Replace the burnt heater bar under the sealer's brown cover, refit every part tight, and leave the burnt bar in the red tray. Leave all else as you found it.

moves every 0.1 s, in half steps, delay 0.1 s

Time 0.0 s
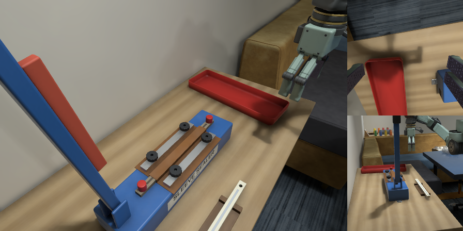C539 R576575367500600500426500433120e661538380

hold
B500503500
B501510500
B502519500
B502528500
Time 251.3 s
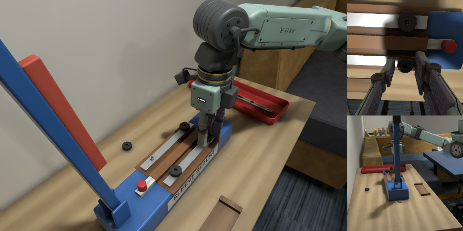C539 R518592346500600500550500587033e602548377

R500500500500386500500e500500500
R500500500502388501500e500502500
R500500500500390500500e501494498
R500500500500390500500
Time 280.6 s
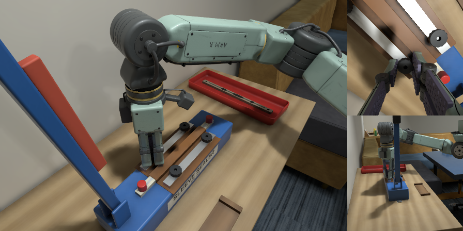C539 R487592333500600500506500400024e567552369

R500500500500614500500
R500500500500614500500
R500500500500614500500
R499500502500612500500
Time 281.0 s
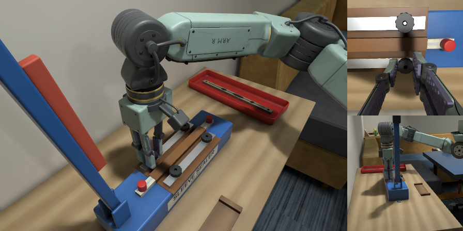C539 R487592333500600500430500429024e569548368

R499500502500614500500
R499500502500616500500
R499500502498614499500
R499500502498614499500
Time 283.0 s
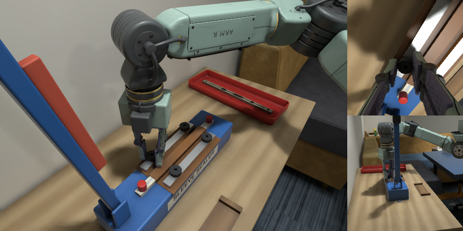C539 R487592333500600500597500475024e571539366

R500500500498606499510
R500500500500566500509
hold
R500500500500504500500
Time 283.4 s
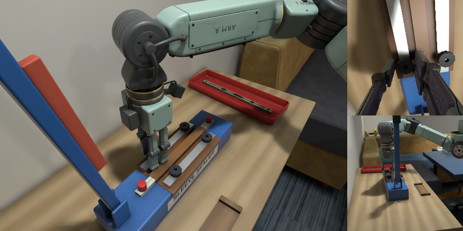C539 R487592333499600500565501424033e572534364

hold
hold
R501500498500454500500e495520506
R501500498500408500500
R500502500500390500500
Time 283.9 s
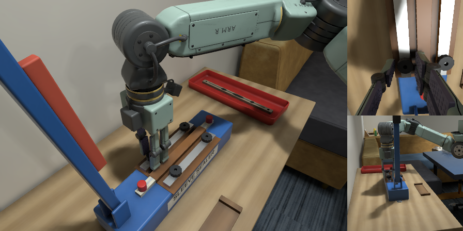C539 R487592333500600500580500440033e572535365

R500500500500386500500
R500500500500386500500
R500500500502386501500
R500500500502386501500
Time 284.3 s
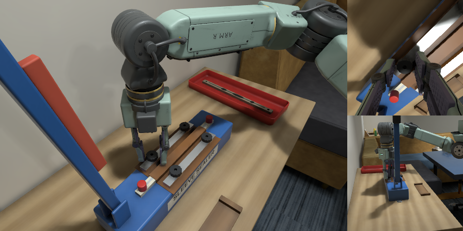C539 R487592333500600500598500518033e571541367

R500500500500386500500e490532507
R500500500500388500500
R500502500500386500500
R500500500502388501500e497506501
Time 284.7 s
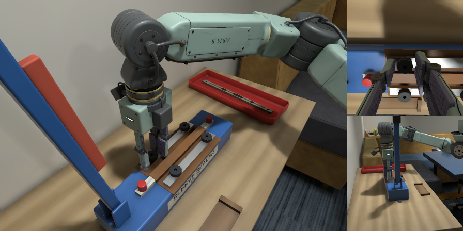C539 R487592333500600500552500585033e569547368

R500500500502388501500e501494498
R500500500500386500500
R500500500500388500500e497508501
R500500500500388500500e503492499
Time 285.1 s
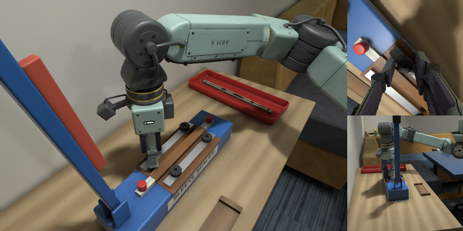C539 R487592333500600500473500596033e568549368

R500500500500386500500
R500500500500388500500
R500500500500386500500e504492500
R500500500500388500500
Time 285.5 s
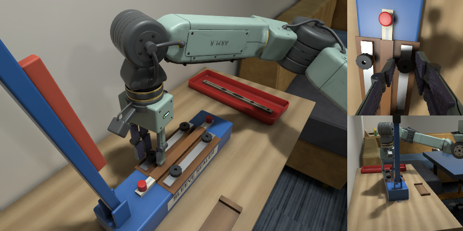C539 R487592333500600500411500545033e568550369

R500498500500386500500
R500502500500388500500e500500500
R500502500500388500500e507486499
R500498500499388502500
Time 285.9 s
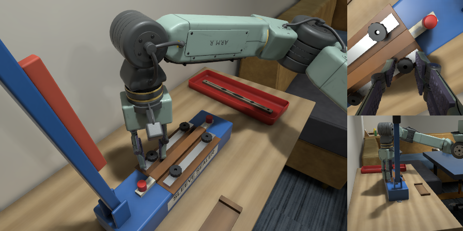C539 R487593333500600500407500464033e568549368

R499500502499388502500
R499502502502390501500e498498499
R501500498502386501500e501490498
R501498498500386500500
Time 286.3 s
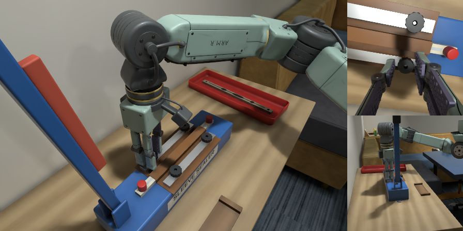C539 R487592333500600500464500407033e568549369

R500500500500396500483
R499502502500432500500
R500500500500470500500
hold
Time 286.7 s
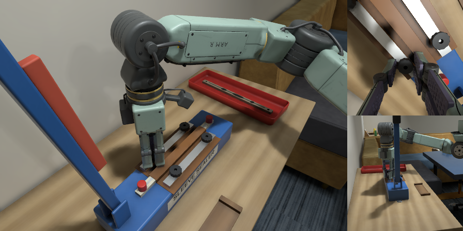C539 R487592333500600500524500403026e568551369

hold
hold
hold
R500500500500546500500
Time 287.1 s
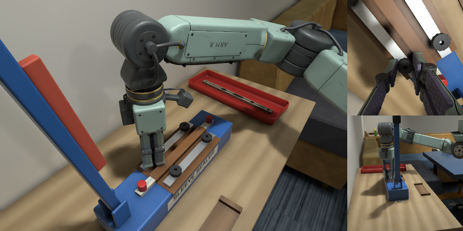C539 R487592333500600500526500403024e568551369

R500500500500592500500
R500500500500612500500
R500500500500612500500
R500500500500614500500
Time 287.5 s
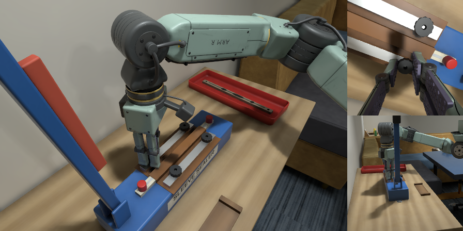C539 R487592333500600500464500407024e569549369

R499500502500614500500
R499500502500614500500
R499500502500616500500
R499500502498612499500e507466490
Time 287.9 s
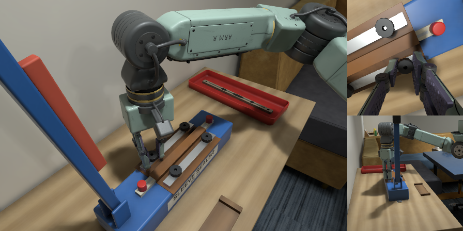C539 R487593332500600500406500465024e570543368

R499500502498614499500e503482495
R499500502501612498500e499496497
R499500502501612498500
R499500502501612498500e498502499
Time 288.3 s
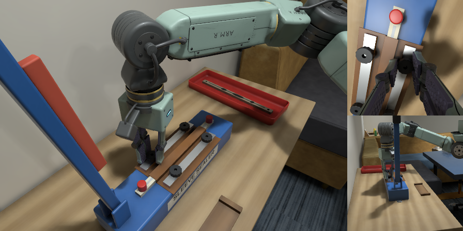C539 R487593332500600500411500546024e571539366

R501500503498612499500
R501500503498614499500e499506502
R501500503499616497500e497508503
R501500503499614497500
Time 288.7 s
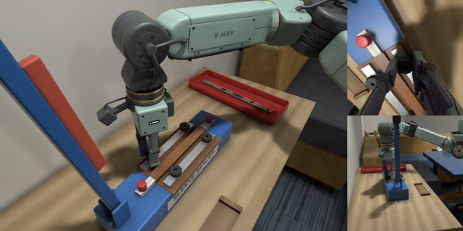C539 R487593332499600500474500597024e571539366

R502500501498612499500e499504502
R502500501498614499500
R502500501498614499500e501496498
R502500501498612499500e499506502
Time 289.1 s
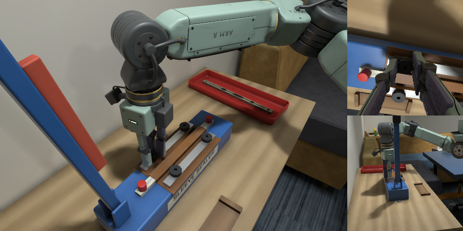C539 R487593333500600500555500584024e571538366

R502500501498612499500e500500500
R502500501498612499500e498508504
R502500501500614500500e499504502
R502500501500612500500e501496498
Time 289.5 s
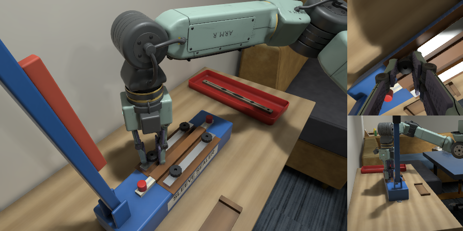C539 R487593333500600500599500516024e571539366

R502500501498614499500e500502500
R500500500498614499500e500500500
R500500500500606500510
R500500500500566500509
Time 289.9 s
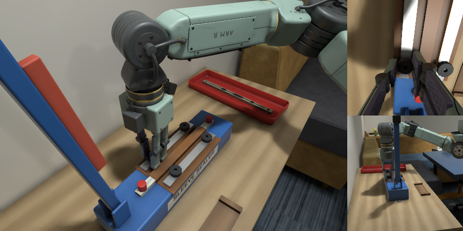C539 R487593333500600500578500438024e571539366

hold
R500500500498504499500
hold
hold
